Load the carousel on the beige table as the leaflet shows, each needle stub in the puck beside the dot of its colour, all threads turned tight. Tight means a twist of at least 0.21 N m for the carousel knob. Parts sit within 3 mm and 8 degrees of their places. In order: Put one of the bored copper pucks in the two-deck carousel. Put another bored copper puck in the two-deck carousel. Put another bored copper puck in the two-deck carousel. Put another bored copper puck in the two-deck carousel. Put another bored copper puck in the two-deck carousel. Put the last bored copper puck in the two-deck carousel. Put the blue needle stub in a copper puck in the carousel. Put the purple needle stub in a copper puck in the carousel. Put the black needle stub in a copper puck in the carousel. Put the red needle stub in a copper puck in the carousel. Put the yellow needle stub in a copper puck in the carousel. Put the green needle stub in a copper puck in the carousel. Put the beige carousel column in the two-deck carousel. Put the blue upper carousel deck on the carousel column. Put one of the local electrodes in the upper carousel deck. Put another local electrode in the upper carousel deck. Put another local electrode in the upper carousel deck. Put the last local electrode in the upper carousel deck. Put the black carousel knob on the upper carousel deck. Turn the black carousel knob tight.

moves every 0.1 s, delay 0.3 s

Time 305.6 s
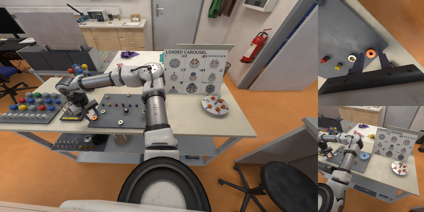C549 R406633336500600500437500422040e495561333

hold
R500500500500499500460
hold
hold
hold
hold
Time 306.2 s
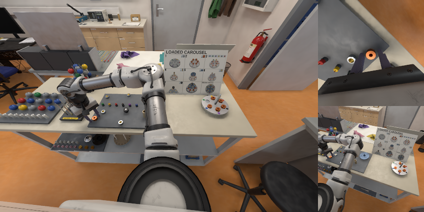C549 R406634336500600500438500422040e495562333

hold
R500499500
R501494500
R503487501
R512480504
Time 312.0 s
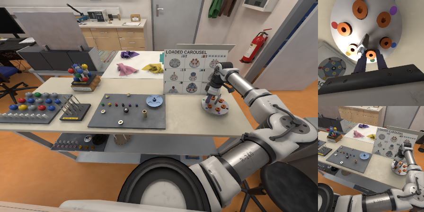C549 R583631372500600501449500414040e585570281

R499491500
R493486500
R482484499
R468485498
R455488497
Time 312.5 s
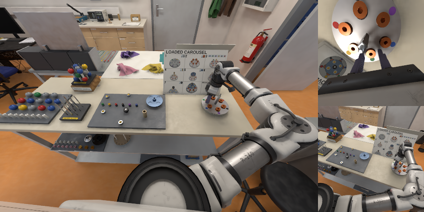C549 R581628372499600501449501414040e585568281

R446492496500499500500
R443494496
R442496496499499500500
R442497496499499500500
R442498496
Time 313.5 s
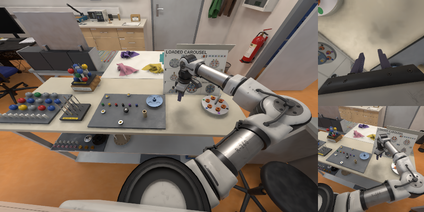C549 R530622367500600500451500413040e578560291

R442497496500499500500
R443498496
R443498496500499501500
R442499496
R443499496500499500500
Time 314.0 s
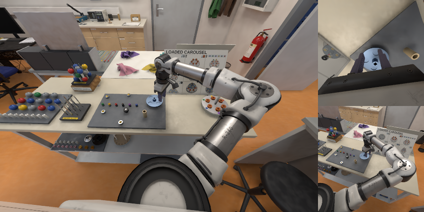C549 R500620365500600500453500412040e567557305

R444501496500499500500
R450505496
R458508497500499501500
R472511498
R486512499500499500500
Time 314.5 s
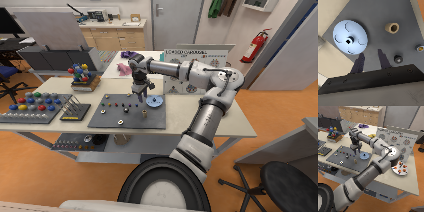C549 R470621363500600500454500411040e550557318

R496510499
hold
hold
hold
R501505500
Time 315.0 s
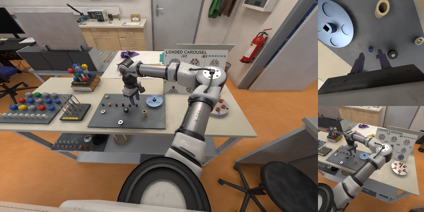C549 R464626362500600500455500411040e545559322

R501510500
R501514500
R500513500
R500511500
R500508500
hold
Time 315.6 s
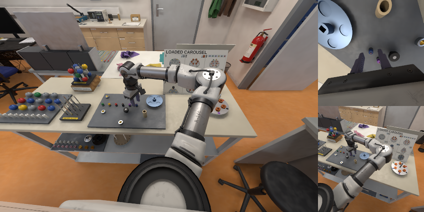C549 R464630362500600500455500411040e545561323

hold
hold
R500500500500500500460
hold
hold
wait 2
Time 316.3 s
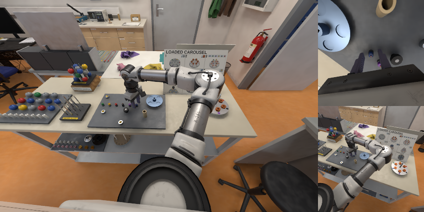C549 R464632362500600500455500411040e545562323

hold
R500499500
R500494500
R501487500
R507481500
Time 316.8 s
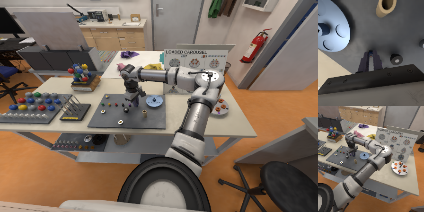C549 R464632362500600500455500411013e545562323

R516478500500499500500
R532480499e525494483
R545484498500499500500
R555490499
R558494499500499500500
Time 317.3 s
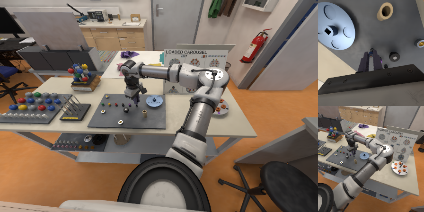C549 R471623362500600500456500410013e550558319

R558497498
R558498498500499500500
R558498498
R559499498
R559499498500499499500
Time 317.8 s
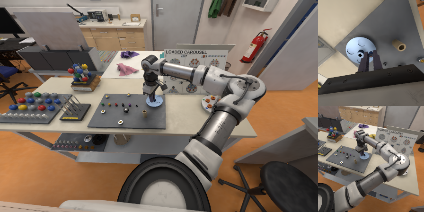C549 R500620361499600500457500410013e569558303

R559499498
R558499498500499500500
R558499498499499500500
R558499498
R558499498500499499500
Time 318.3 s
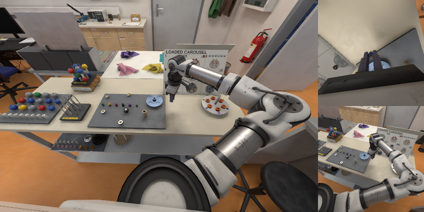C549 R527620361500600500458500409013e581559285

R558499498
R558500498500499500500
R557502498
R556504498
R549507498500499499500
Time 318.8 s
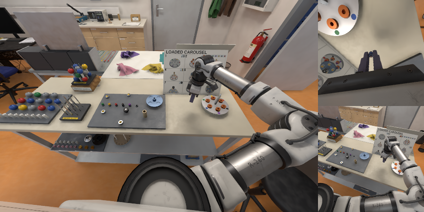C549 R559619360499600500460500408013e587562273

R538509498
R523511499
R511511500
hold
hold
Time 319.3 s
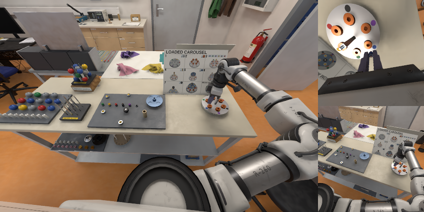C549 R581623359499600500461500408013e589565269

R499500500
hold
hold
R500503500
R500506500
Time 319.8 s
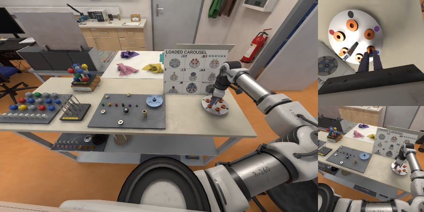C549 R582624359500600500461500408013e589566269

R500508500
R499507500
R499506500
R500505500500499500500
R501504500
hold
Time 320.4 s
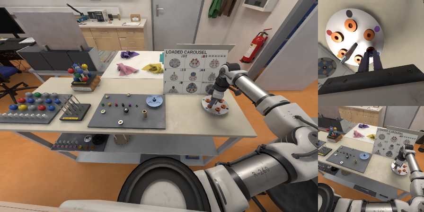C549 R582627359500600500461500408013e589567269

hold
hold
hold
R500500500500500500513
hold
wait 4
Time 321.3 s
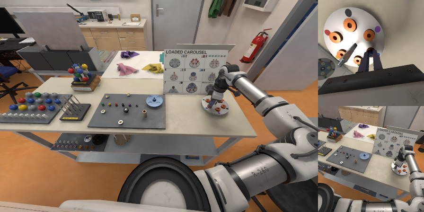C549 R582628359499600500462500407013e589568269

R500497500
R500491500
R496485500
R488482500
R474484501
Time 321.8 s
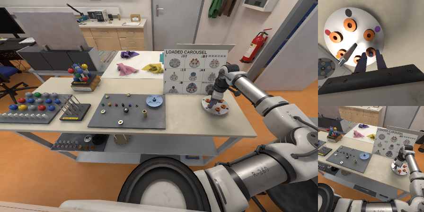C549 R582626359500600500462500407026e589567269

R460488502
R449492502
R444495502
R442497503
R442499503e492499521
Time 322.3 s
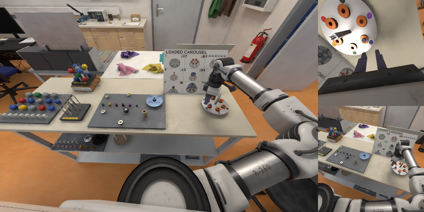C549 R567620359500600500462500407026e588562271

R442499502
R442500502
R442499502
R441500502
R441500502
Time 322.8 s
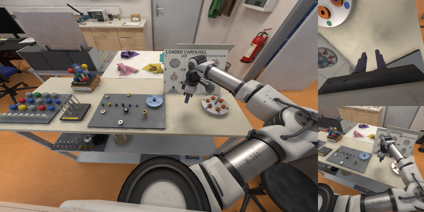C549 R537619360500600500462500407026e583560282

R442500502
R442499502
R442499502
R442500502
R442500502
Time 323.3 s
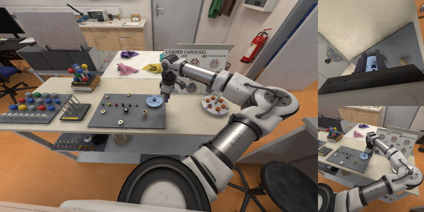C549 R507619361500600500462500407026e572558298

R442500502
R441501502
R442502502
R443503502
R449506501
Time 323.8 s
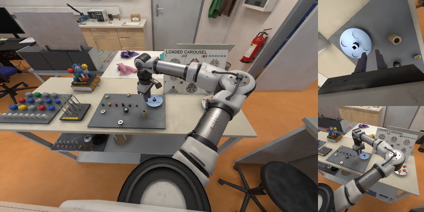C549 R474619362500600500462500408026e555556315

R458510501
R472512501
R486513500
R495510500
hold
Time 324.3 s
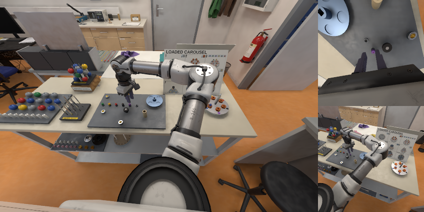C549 R454623363500600499462500407026e537558326

hold
R501500500
hold
hold
R500505500
